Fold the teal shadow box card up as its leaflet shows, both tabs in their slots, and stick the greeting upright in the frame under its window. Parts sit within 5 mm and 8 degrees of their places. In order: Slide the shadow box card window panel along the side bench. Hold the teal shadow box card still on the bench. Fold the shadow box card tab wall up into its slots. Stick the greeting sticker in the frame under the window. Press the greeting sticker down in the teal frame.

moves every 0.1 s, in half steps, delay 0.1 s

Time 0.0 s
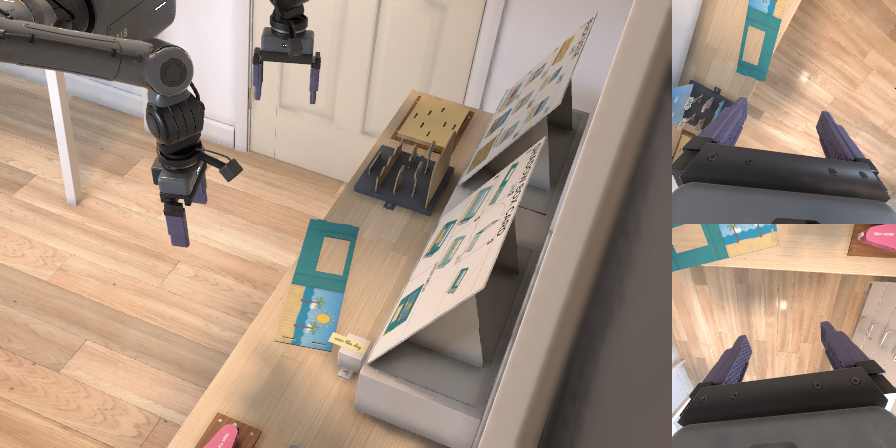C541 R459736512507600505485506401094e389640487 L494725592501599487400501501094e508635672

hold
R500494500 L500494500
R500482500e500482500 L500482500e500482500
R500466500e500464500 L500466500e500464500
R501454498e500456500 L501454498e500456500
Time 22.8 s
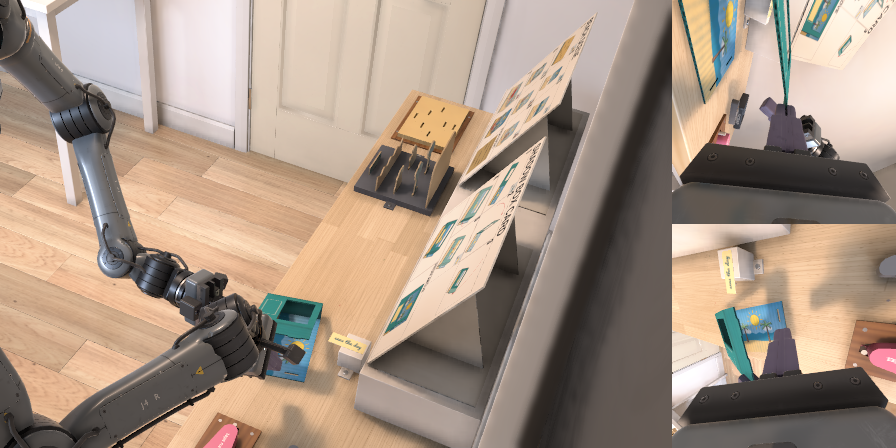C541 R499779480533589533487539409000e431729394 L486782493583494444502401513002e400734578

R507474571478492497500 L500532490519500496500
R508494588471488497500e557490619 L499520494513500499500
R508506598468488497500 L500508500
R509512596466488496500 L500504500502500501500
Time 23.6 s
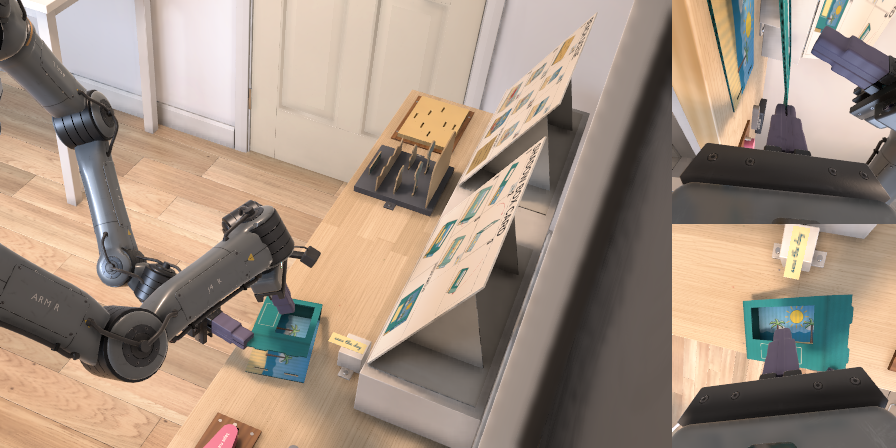C541 R504786511534594504501503400000e450720435 L487786492583498444501400505002e401734576

R520556506
R520556502
R517548500
R513540502
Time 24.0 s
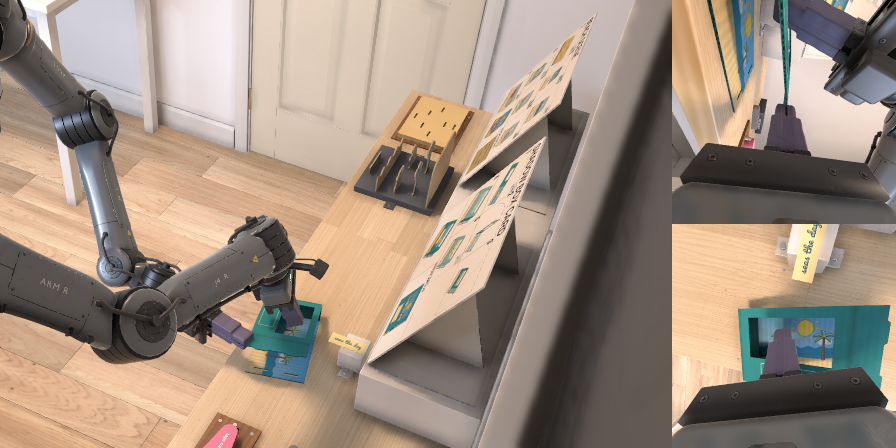C541 R508797512534594503501503400000e451717439 L486786492583498444501400505002e401734576

R509530501
R507520500
R503512499
R502506501
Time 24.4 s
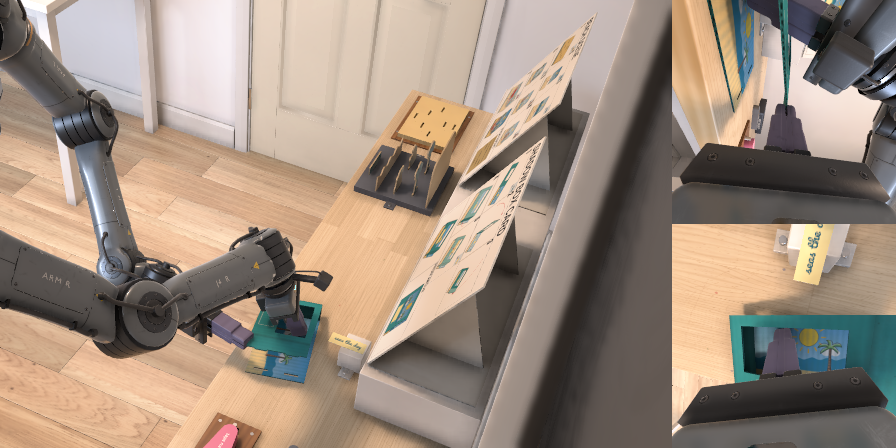C541 R509801512534594503501503400000e451717441 L486786492583498444501400505002e401734576

R500504500
hold
hold
L500500500506500499500
L498502499514500497500
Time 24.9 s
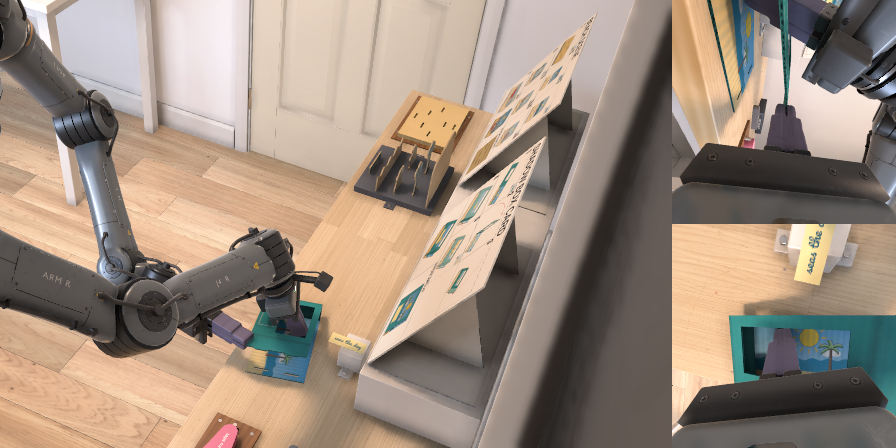C541 R509801512534594503502503400000e451717441 L487786492583498444501400505002e401734576

L499504497525500495500
L499506494535500495500
L498508496543500493500
L498508496549502492500
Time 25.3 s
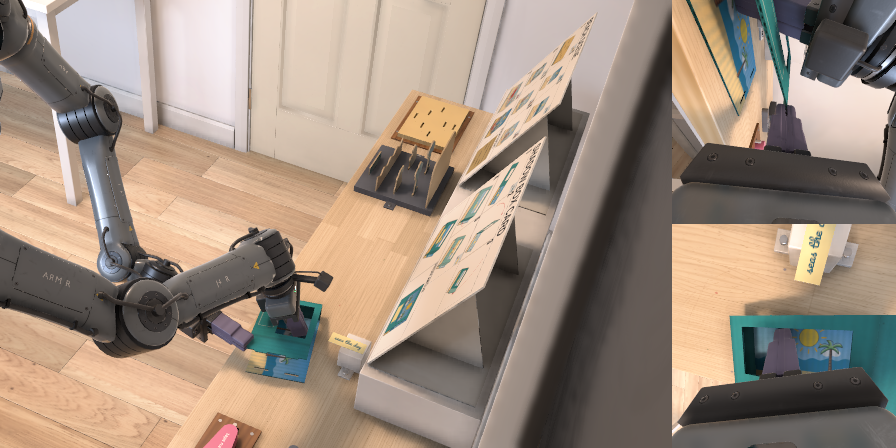C541 R509801512534594504502503400000e451717441 L487787491583507445497402483002e404731579

L497510493552502492500
L497510493552500492500e525484505
L498510496552500492500
L498512496552500492500
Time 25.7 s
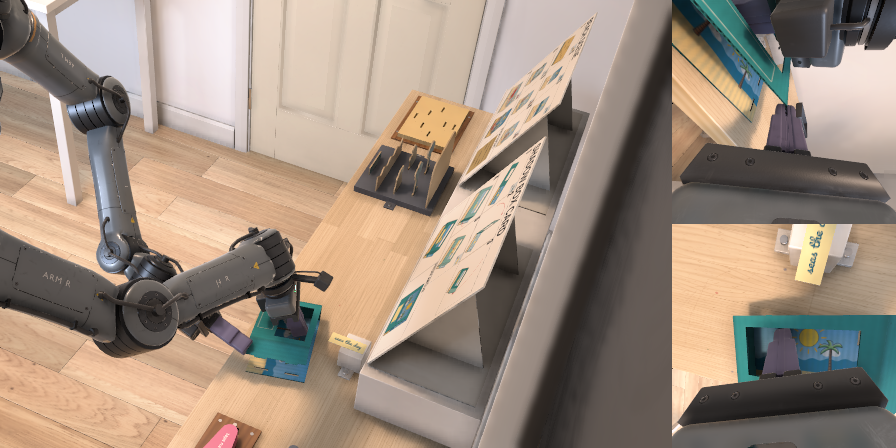C541 R509801512534594504502503400000e451717441 L486789490584523451491416446002e409728581

L498514496552500492500
L498514496552500492500
L498514499552500492500
L498514499552500492500
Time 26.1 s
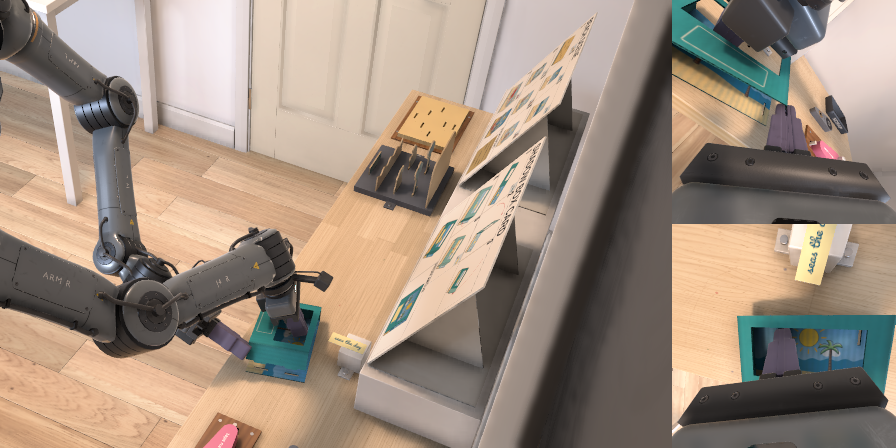C541 R509801512534594504502503400000e451717441 L486792490586535463487445418002e412728577

L498514499552500492500e522500469
L499514502551500493500
L501514503546500493500
L501512503541500494500
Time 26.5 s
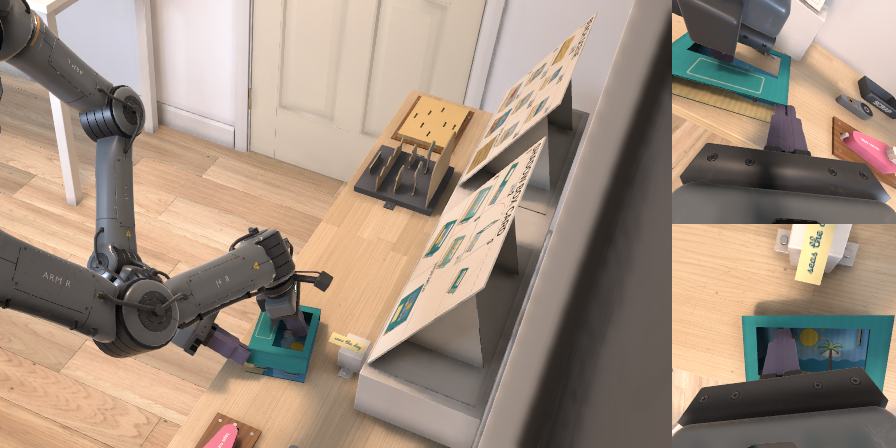C541 R509801512534594504502503400000e451717441 L486796490588542478485481403002e416729570

L501508503529500496500
L499504502517500497500
L499502502
L500500500503500499500
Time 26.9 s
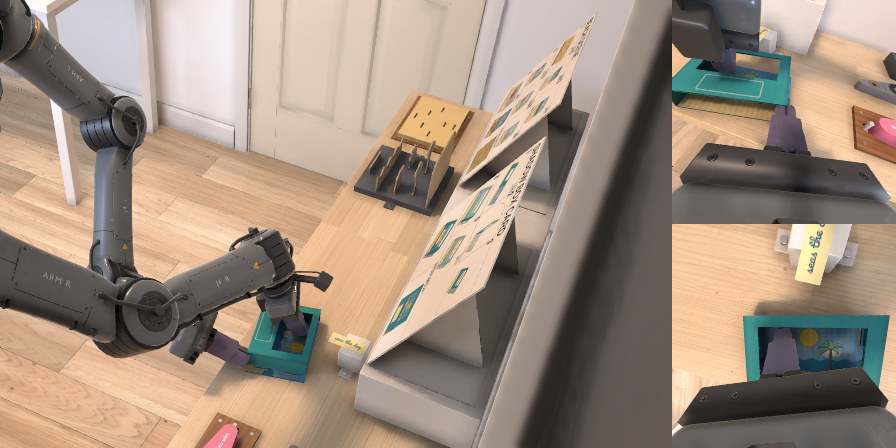C541 R509801512534594504502503400000e451717441 L486797491590542486484500401002e417729566

hold
hold
hold
L498500499
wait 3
L500502500
L499504502
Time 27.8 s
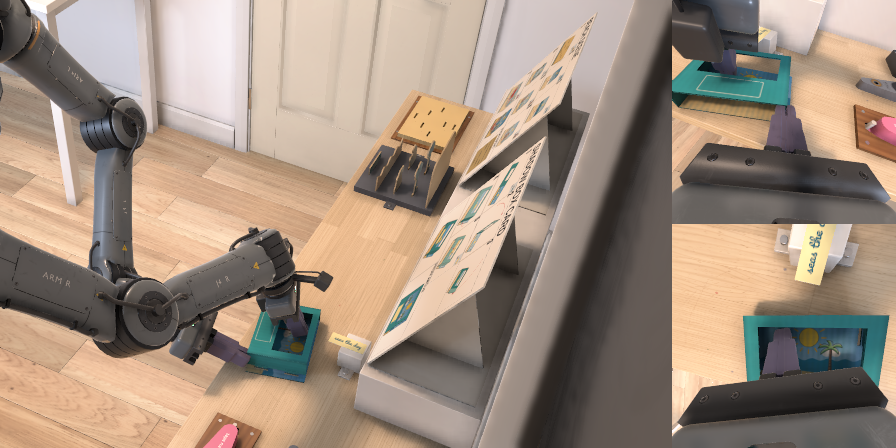C541 R509801512534594504502503400000e451717441 L486797491590542486484501401002e417729566

L499506502
L499508502
L498510499
L498510499
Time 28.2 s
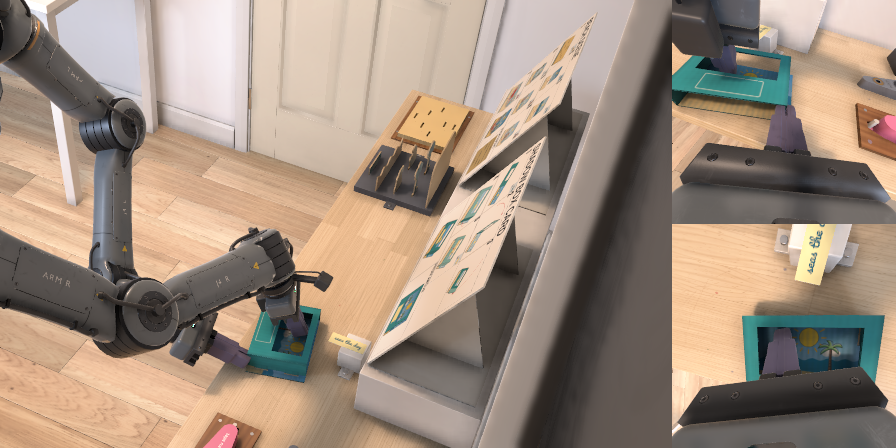C541 R509801512534594504502503400000e451717441 L486799491590542486484501401002e417730565

L498508499
hold
hold
R497498498 L498504499499500502524
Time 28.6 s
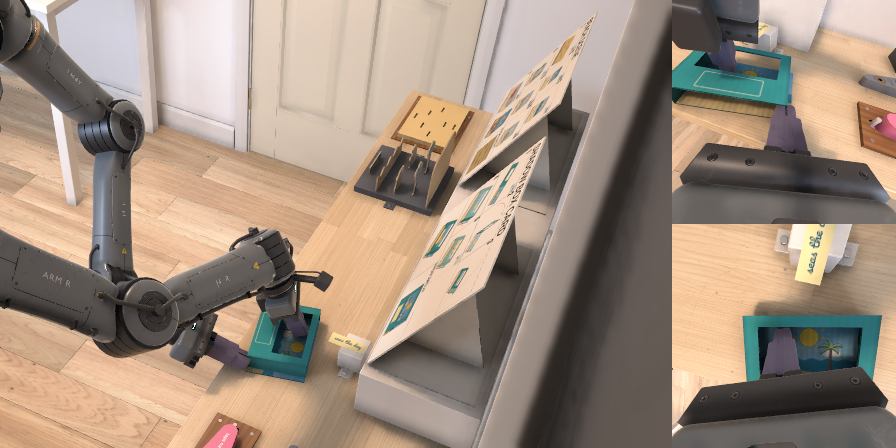C541 R509801512534594504502503400000e451717441 L486799491590542486484501401002e416730565

R494488498
R489472498 L497502501
R485458497
R480450491502500501500 L499500497
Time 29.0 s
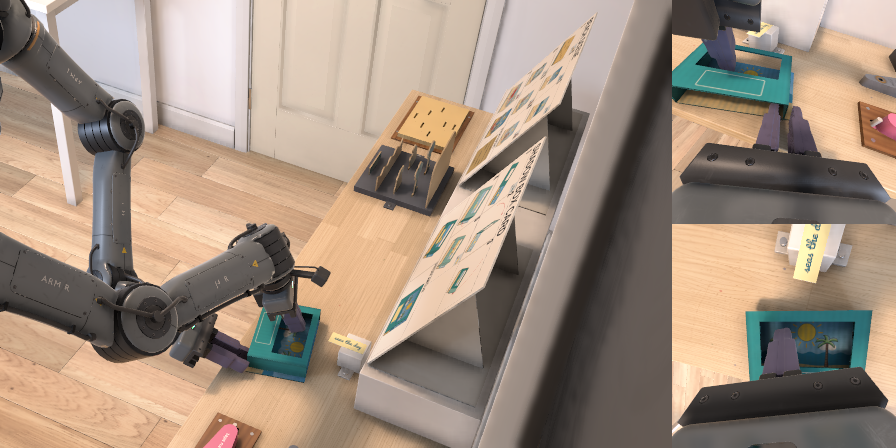C541 R507795512534594504502504400000e451718438 L486800491589542486484501401026e416730565

R480450479504502501500 L499498497
R481456460511504502500 L498498499
R483464440515506503500 L493498503
R485474417519508504500e464534400 L486498503
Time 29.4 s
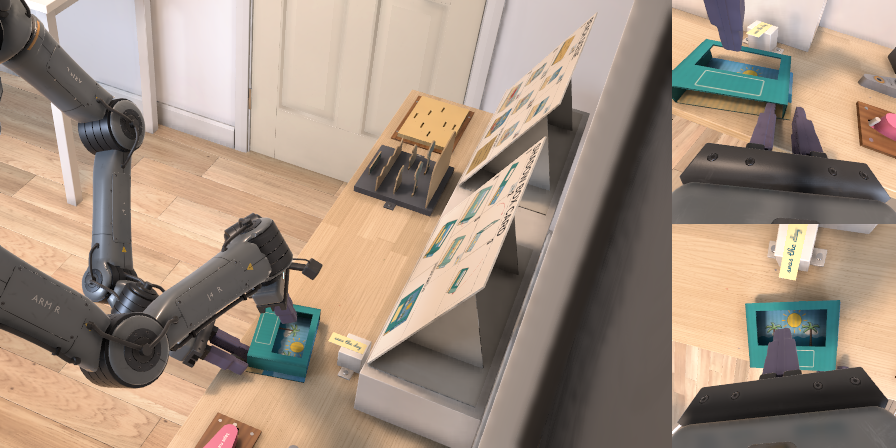C541 R503785504534594510499511401000e448722425 L486799491589543486484500401026e416730566

R484480404525510505540 L481492504501502503500
R483484398528510505500 L485478504503504509500
R486482401528510505500 L497464505505504518500
R490484413524508504500 L520456506506506526500
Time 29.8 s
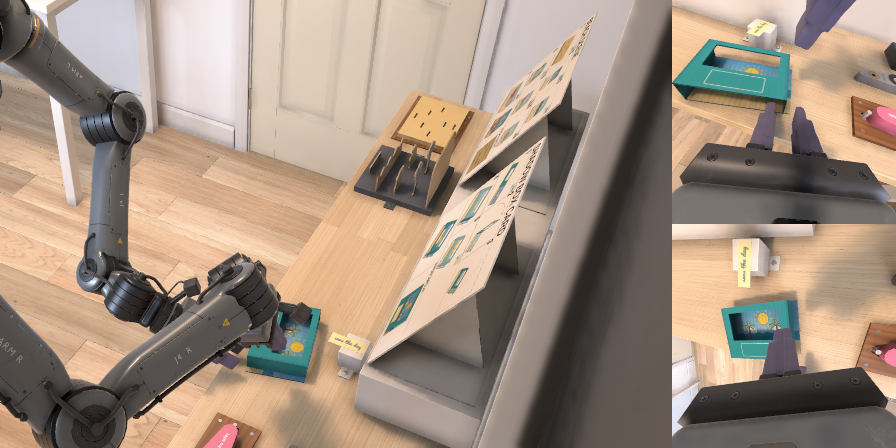C541 R499780482532591526491531405000e438727399 L482795492586550485482501402026e418727572

R492486427520506502500 L537454506508510530511
R493490449516504501500 L555460511508510530500e481490545
R495494468511504502500 L566474514508510530500e469514517
R496496481 L572488518508510530500e488516489
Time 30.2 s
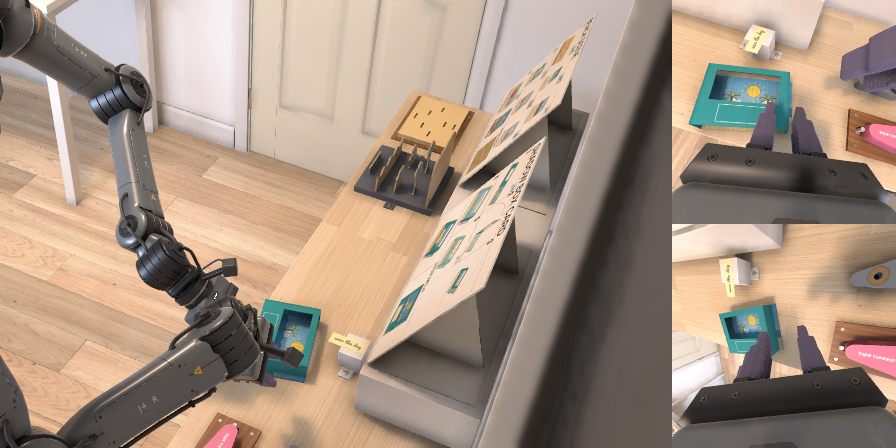C541 R497778470532588536486542410040e430725384 L493786494571569483475503403026e416724581

R500498493 L586492520507510529500
L592498522508510530500
L591500519509510533500
L588498517507508532500
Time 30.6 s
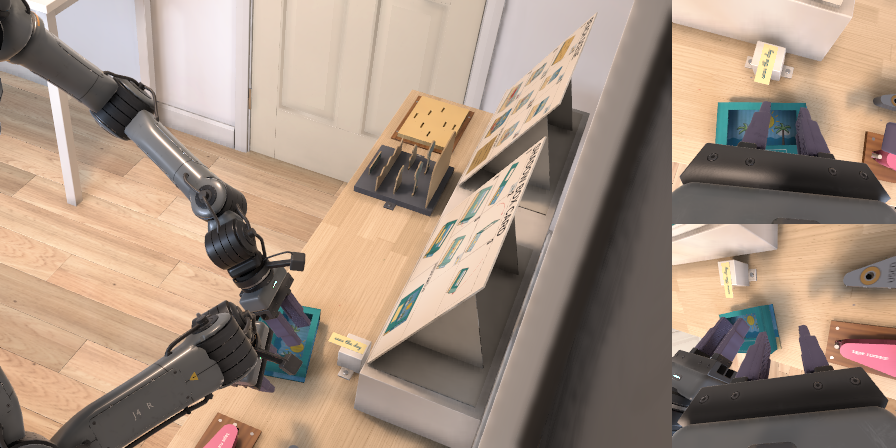C541 R497778469532588536486542410040e430725384 L516785499550585484467502406037e424723569

L579496516507508529500
L561496513506508523500
L540496508504506515500
L523500506503502509500
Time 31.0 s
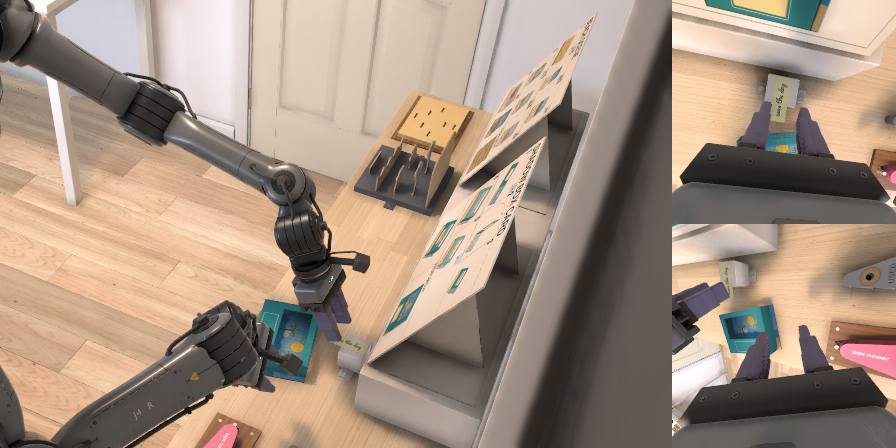C541 R498778469532588536486542410040e430725384 L528784501536592485462500408037e439712554

hold
hold
hold
hold
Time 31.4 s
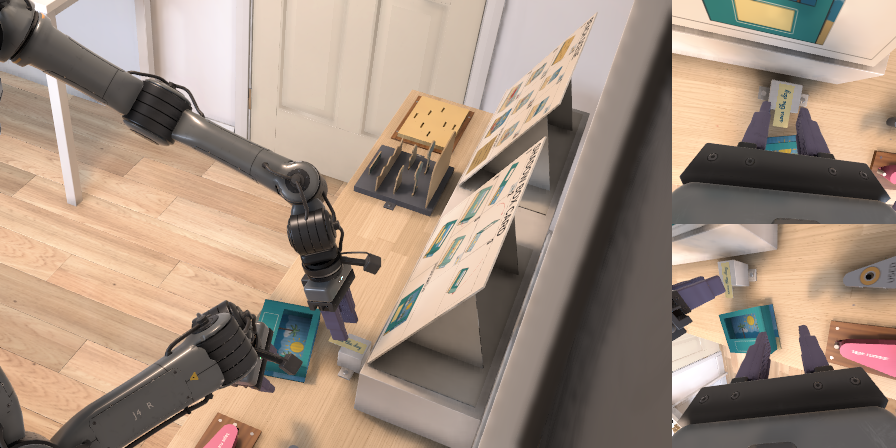C541 R497778469532588536486542410040e430725384 L529785501535593485462500408037e440710552

L500502500
L500506500
L500510500
L500514500
L497518501
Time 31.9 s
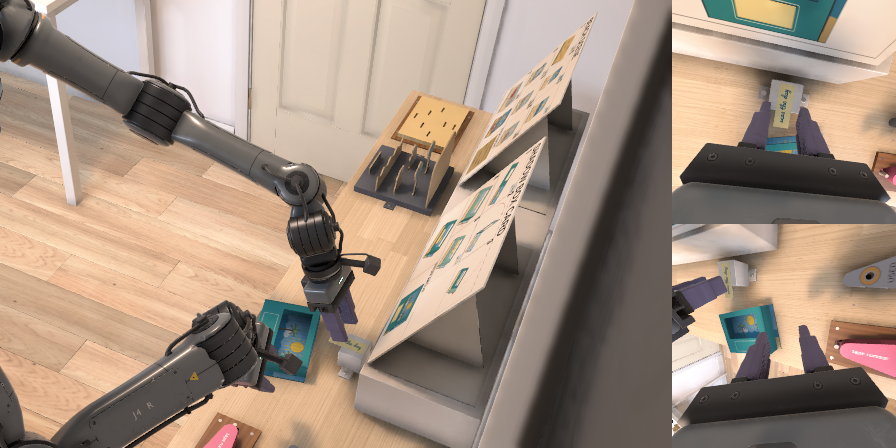C541 R497778469532588536486542410040e430725384 L529786501535593486462500407037e440711551

L497522501
L497520501
L498516499
L500512500
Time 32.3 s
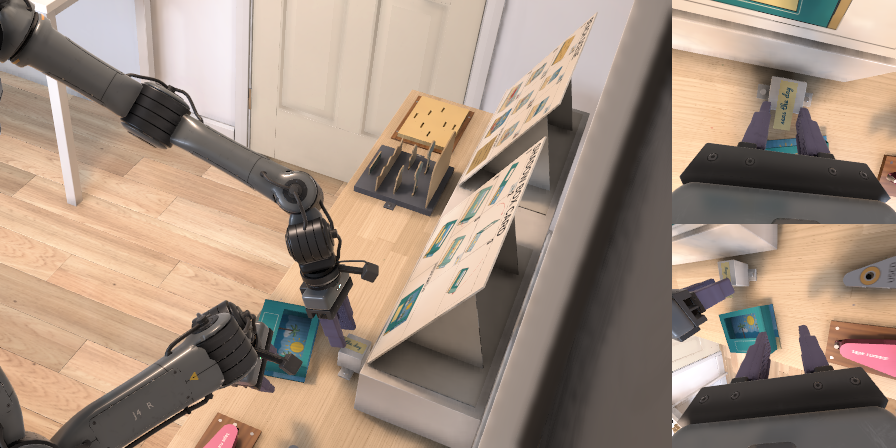C541 R497778469532588536486542410040e430725384 L528791501535593485462500408037e440711550

L500506500
hold
L500500500
hold
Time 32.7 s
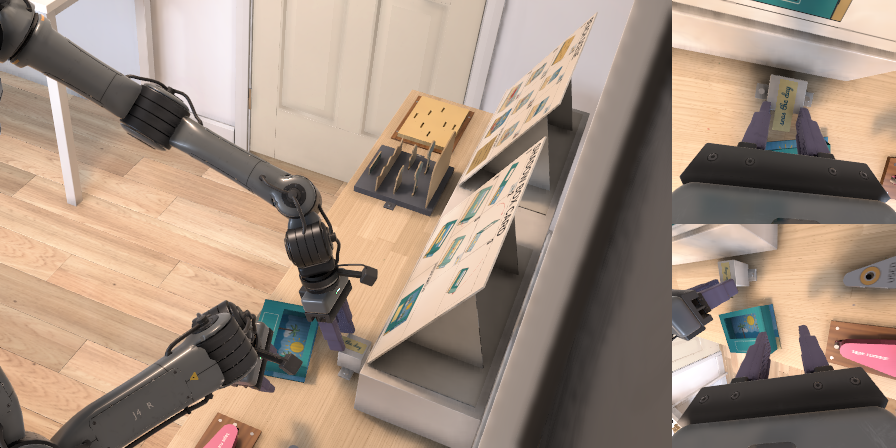C541 R497778469532588536486542410040e430725384 L528792501535593485462500408037e440712550

hold
L500500500500500500484
hold
hold
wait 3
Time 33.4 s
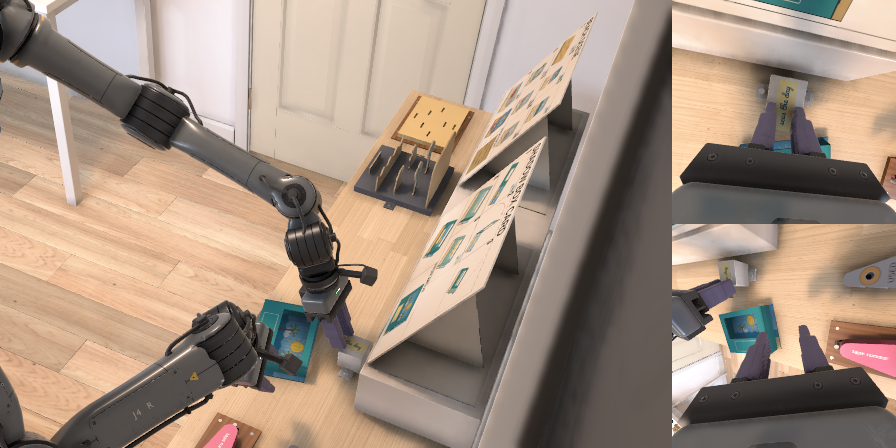C541 R497778469532588536486542410040e430725384 L528792501535593485462500408024e440712550

hold
L500496500500500500495
L499490502
L497484501500502500500
L492484502500510500500
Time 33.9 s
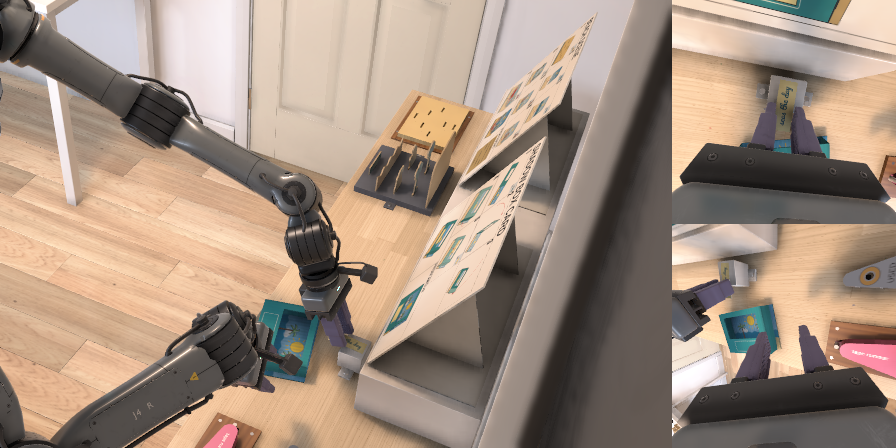C541 R497778469532588536486542410040e430725384 L528790501535593485462500408024e440712551

L483484503500520500500
L474488506500530500500e490508529
L463496508500542500500
L456500508500548500500
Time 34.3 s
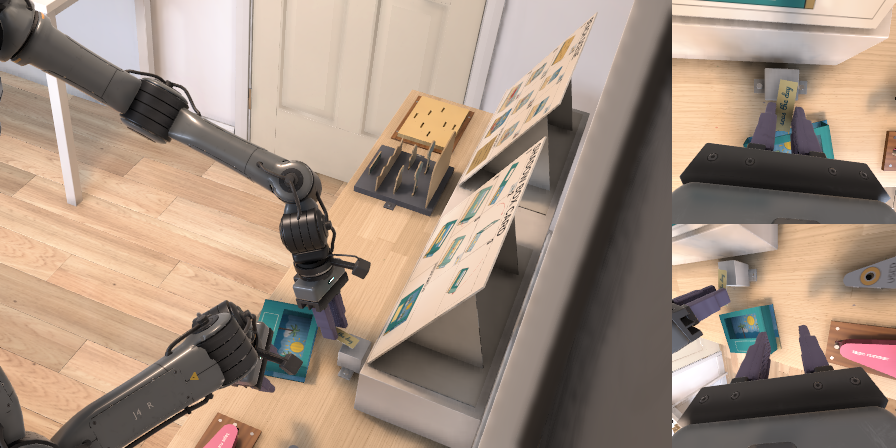C541 R497778469532588536486542410040e430725384 L522787503531593478441500419024e438713558

L453502509499552502500
L453504509501552503500
L453502512500552500500
L452502510500554500500
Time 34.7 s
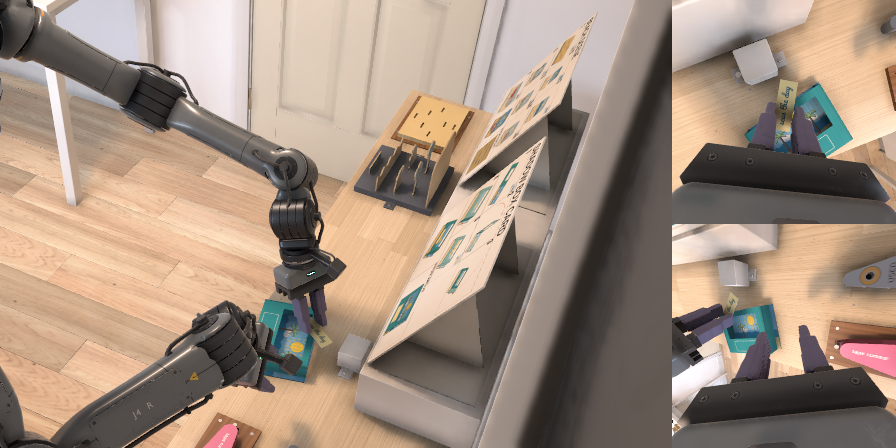C541 R497778469532588536486542410040e430725384 L510788505518593467412501453024e436712566

L452502513499554502500
L453502512499552502500
L453502512502552501500
L453502512502548501500e510476517
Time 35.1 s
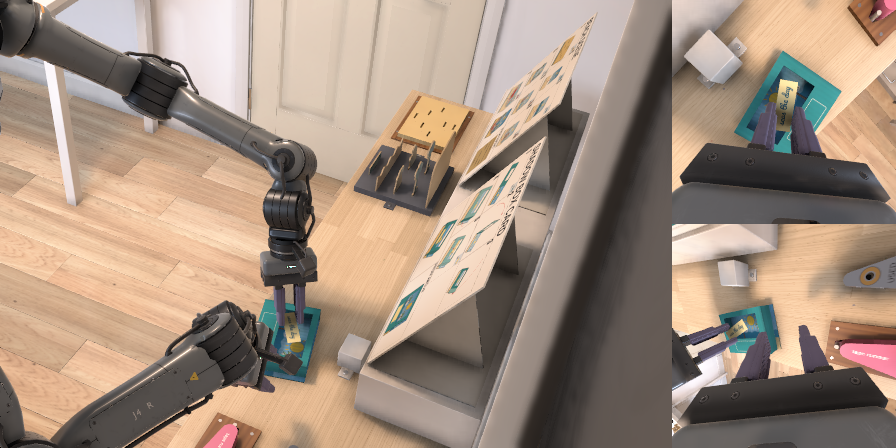C541 R497778469532588536486542410040e430725384 L501788507505593463401500487024e436710571

L459502511500544500500e515466520
L469502510499534502500e514470515
L480502508499522502500e512480508
L489500502500512500500e507488505
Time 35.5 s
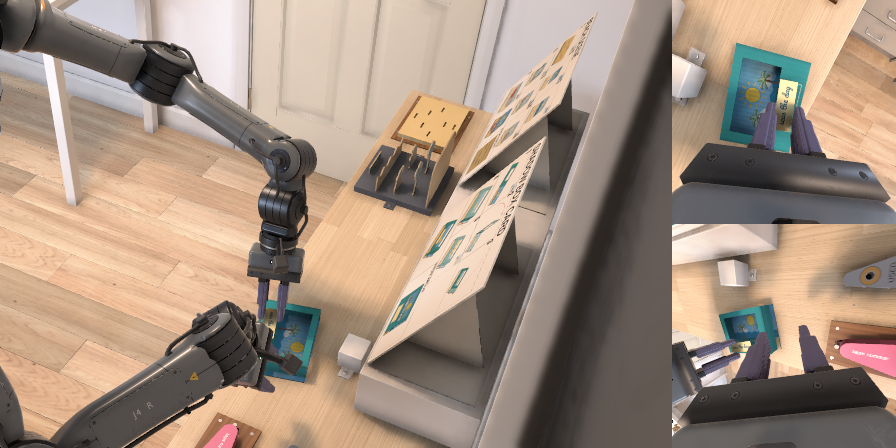C541 R497778469532588536486542410040e430725384 L494789510495593463401500513024e439704574

hold
hold
hold
L500502500
L502506501
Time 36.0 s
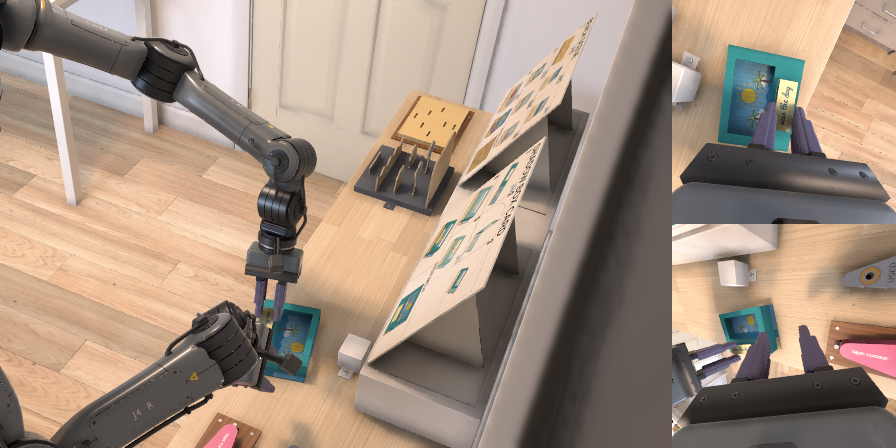C541 R497778469532588536486542410040e430725384 L494789510495593463401500515024e439703574

L502510501
L502512501
L502512501
L502512501
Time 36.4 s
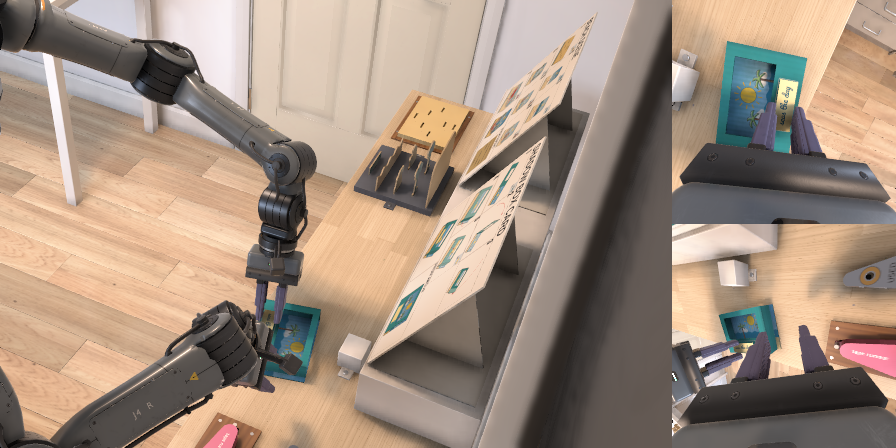C541 R497778469532588536486542410040e430725384 L494791510495593463401500515024e439704573

L500508500
L500506500500500500510
L502502501500502500506
hold
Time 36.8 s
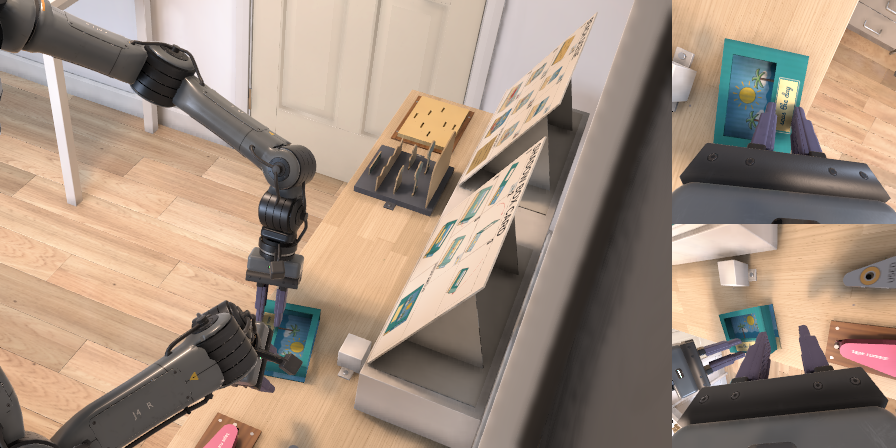C541 R497778469532588536486542410040e430725384 L494793510494593463401500516031e439704572

L500498500500500500500
hold
hold
hold
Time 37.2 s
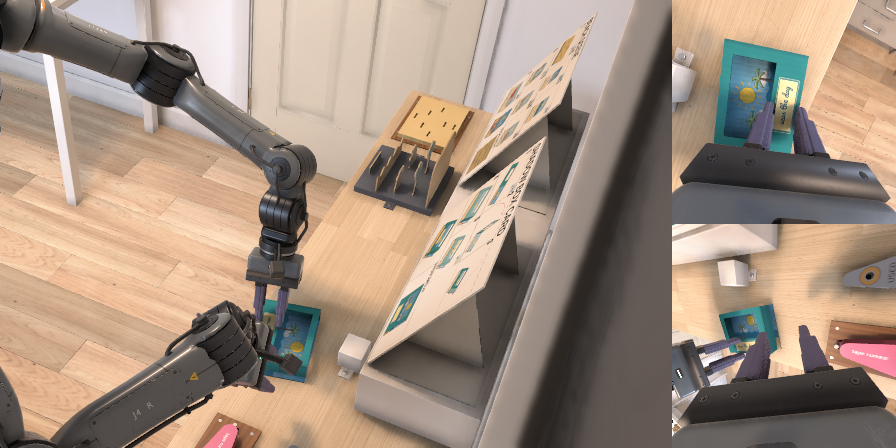C541 R497778469532588536486542410040e430725384 L494792510494593463401500516030e439704573

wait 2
L500494500
L500488500500500500471
L501486496
L499488487502500501500
L495494475503500499500
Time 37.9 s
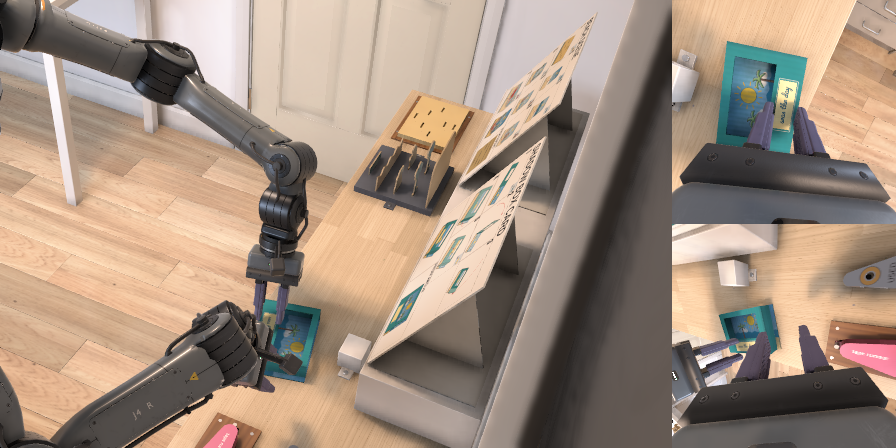C541 R497778469532588536486542410040e430725384 L494790509494593463401500516030e440703573

L494500467503500499500
L492502465503500499500
L495500468503500499500
L498500474503500499500
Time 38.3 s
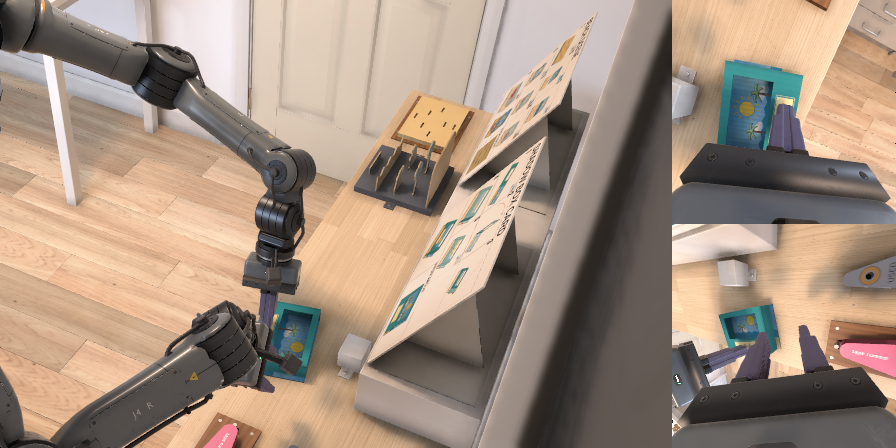C541 R497778469532588536486542410040e430725384 L493790502495594465401500516000e441704569

L498502482
L498508492
R500500500 L498514499
L500516500
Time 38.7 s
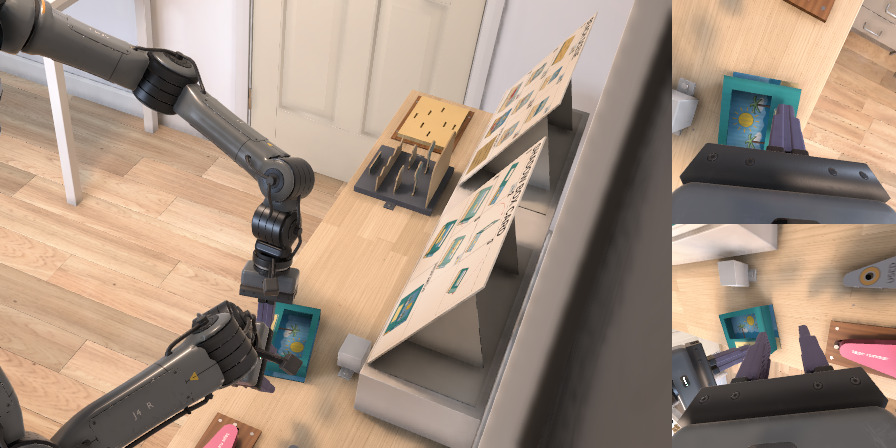C541 R497778469532588536486542410040e430725384 L492791499495594466401500516000e442704566

L500514500
L500508500
hold
L500498500
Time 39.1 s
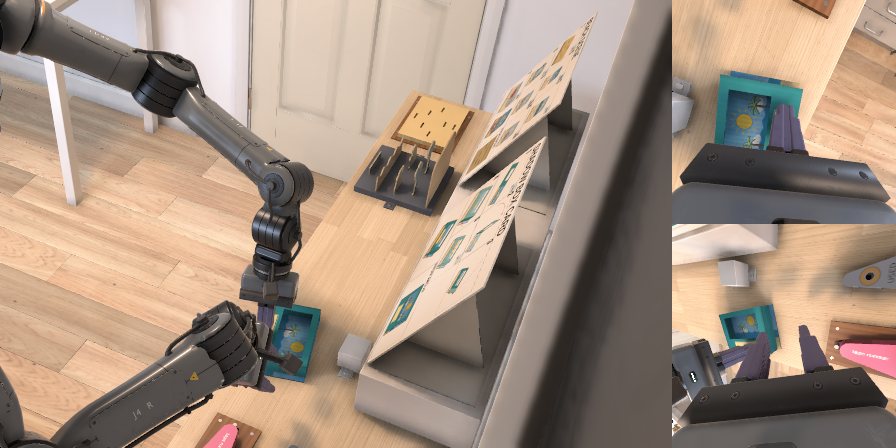C541 R497778469532588536486542410040e430724384 L492793499495594466401500516000e441704566

L499492504
L504492522
L506498538
L505506528
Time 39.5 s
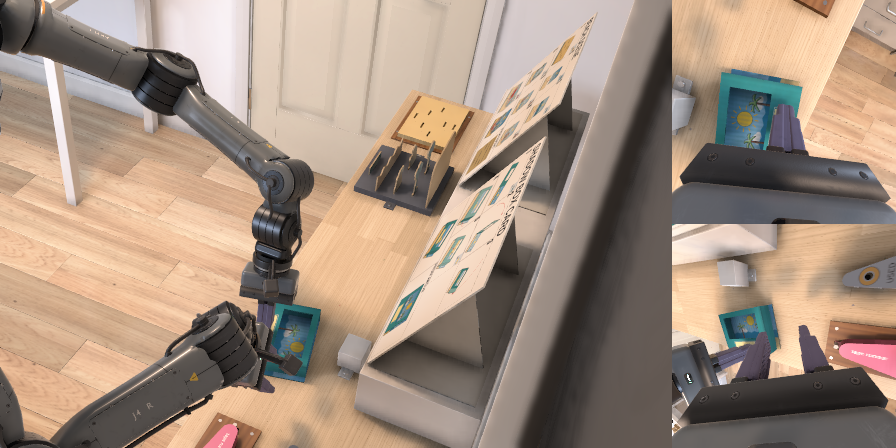C541 R497778468532588536486542410040e430725384 L493792502495594466401500516000e441704569

L502512508
L499510497
L498502499
L497496501
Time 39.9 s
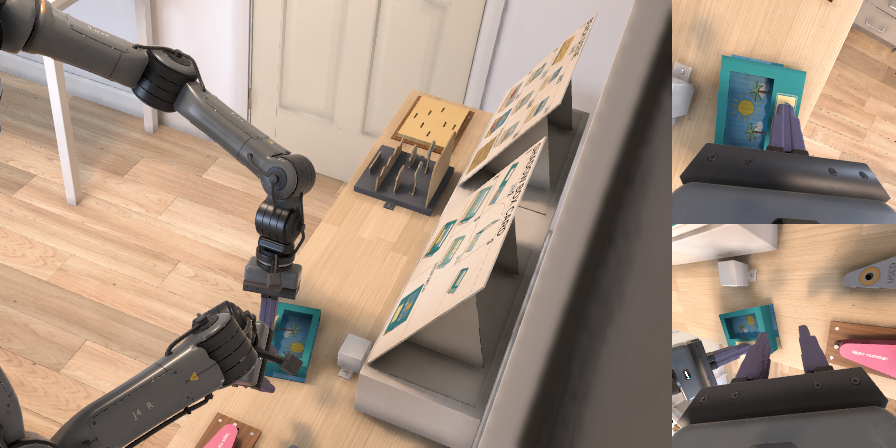C541 R498778469532588536486542410040e430724384 L493793504495594466401500516000e441704569

L499492504
L505492521
L507496536
L504506529
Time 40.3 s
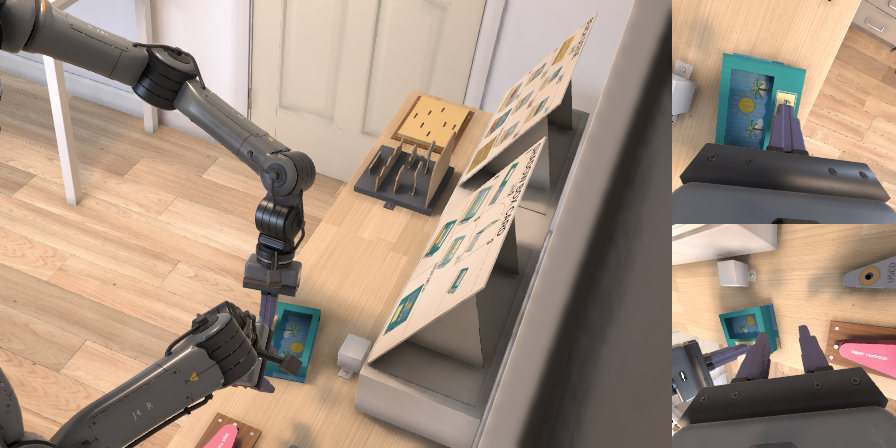C541 R498778468532588536486542410040e430724384 L494792507495594466401500516000e440703572

L500512510
L499510497
hold
hold
